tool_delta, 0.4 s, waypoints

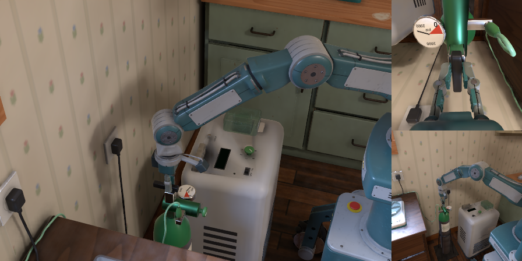R -67 1053 1004, 0 100 1, -28 1 -96, 14. Base. Camera 1817, 0 65 76, 100 0 0

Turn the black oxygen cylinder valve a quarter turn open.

R502499500500501498519 B500500500
